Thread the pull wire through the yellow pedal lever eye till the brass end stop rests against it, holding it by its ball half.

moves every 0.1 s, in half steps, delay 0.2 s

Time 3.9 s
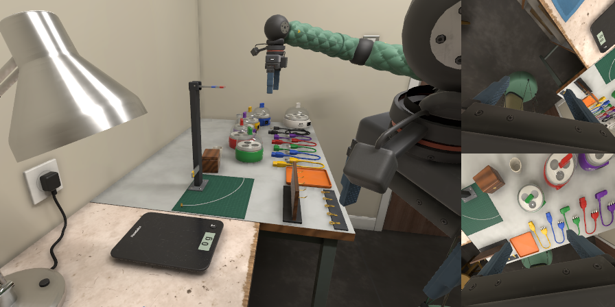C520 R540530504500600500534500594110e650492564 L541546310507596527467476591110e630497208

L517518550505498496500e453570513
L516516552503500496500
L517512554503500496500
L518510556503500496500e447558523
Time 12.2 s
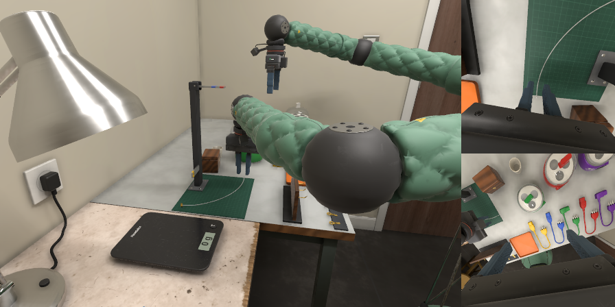C520 R540530504500600500534500594110e650491564 L510591449499600499405500530019e539530326

L502526499
L500538500502500499495
L500538500
L501526497
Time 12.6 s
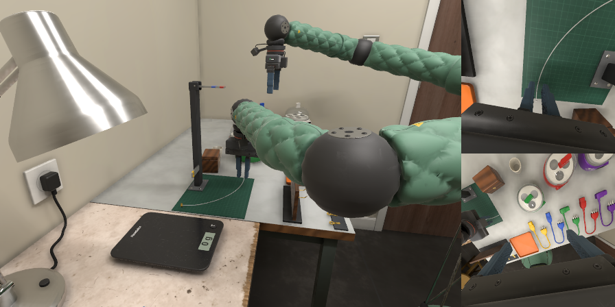C520 R540530504500600500534500594110e650491564 L509595449500600499405500530014e539532326

L503512496
L501506497
hold
hold
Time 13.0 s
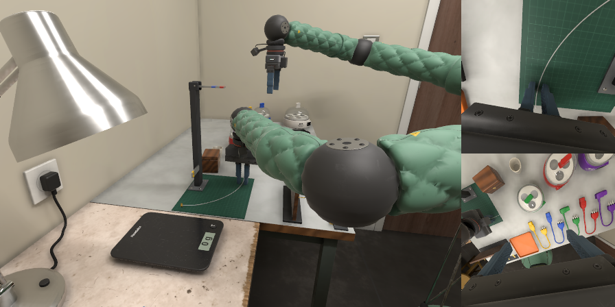C520 R540530504500600500534500594110e650491564 L509600449500600500404500530014e540535326

hold
L502504499500500500486
hold
hold
hold
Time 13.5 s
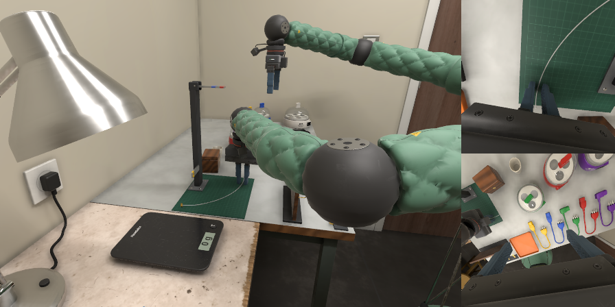C520 R540530504500600500534500594110e650491564 L509600449500600500404500530013e540536326

L501502497
L500498496501502502500e499498507
L496486491502506504500
L489468485502512508500
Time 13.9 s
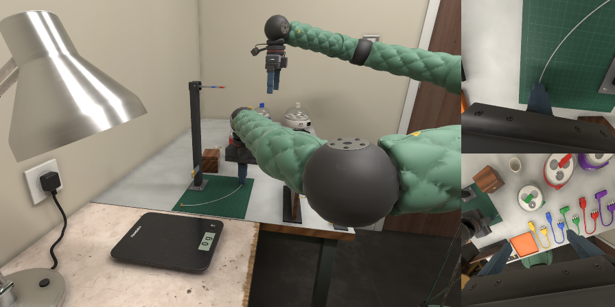C520 R540530504500600500534500594110e650491564 L509600449500600500404500530000e540536327

L483452479503520512500
L475448470502526514500
L467456463503528516500
L461462459504532518500
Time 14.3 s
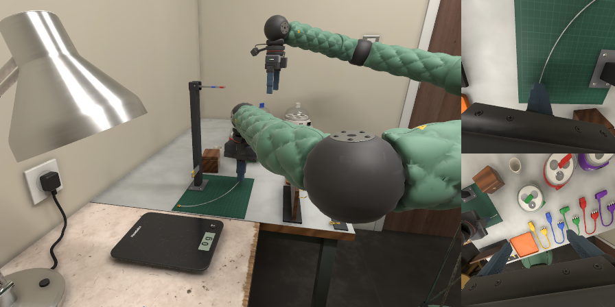C520 R540530504500600500534500594110e650492564 L507595447495600502408494538000e540531323

L459466455504532518500e505484455
L458468453505532520500e507484450
L459468455505532520500e508488452
L459468455505534520500
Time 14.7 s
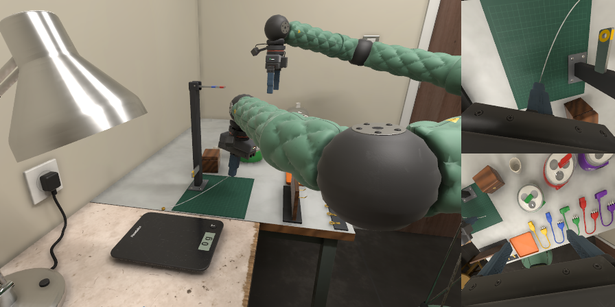C520 R540530504500600500534500594110e650491564 L499587439483598507420482558000e540526312

L460468457504532518500
L460470457504532518500
L458470458505532520500
L459470464505532520500
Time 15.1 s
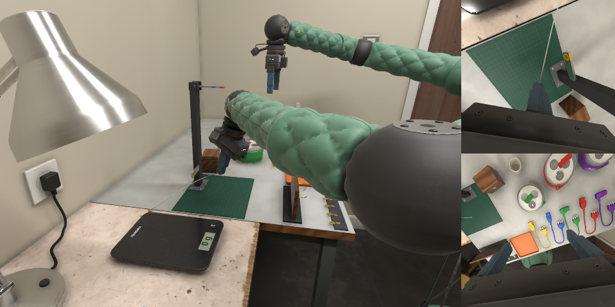C520 R540530504500600500534500594110e650492564 L490581429472595516440470574000e543523300

L457472474504532518500e510500473
L452476487504532518500e505500487
L449480500505534520500e500504500
R503500501 L447484505505534520500
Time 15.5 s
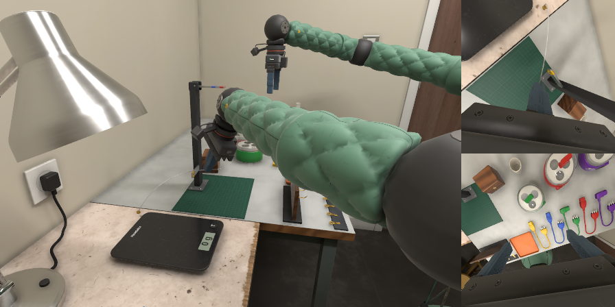C520 R540530504500600500534500594110e650491564 L480575422464590526464461585000e546522289

L446478508505532520500
L448484507505532520500
L450484506505532520500
L450482506505532520500
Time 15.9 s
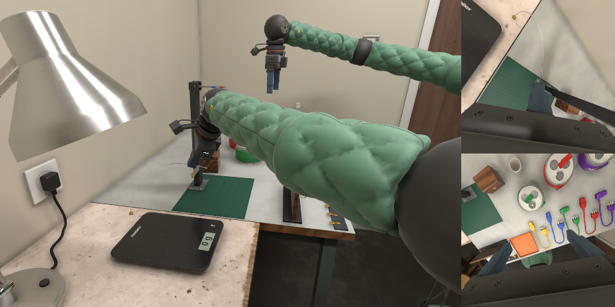C520 R540530504500600500534500594110e650491564 L468572423460583539492455589000e547523288

L456486510504528518500e494514520
L468498511504522514500e493514523
L481506511502514510500
L493516512502508504500
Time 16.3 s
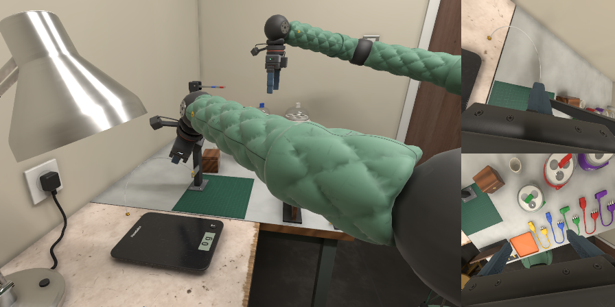C520 R540530504500600500534500594110e650491564 L457569424459576551519453586000e547525288

L501516511501502502500
L503510507
L504502503
L503498501
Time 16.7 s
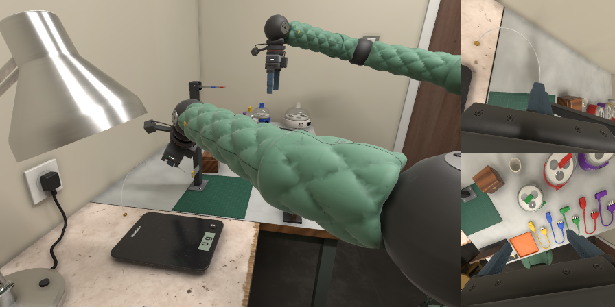C520 R540530504500600500534500594110e650491564 L455573427460574554527453584000e546527290

hold
hold
hold
hold
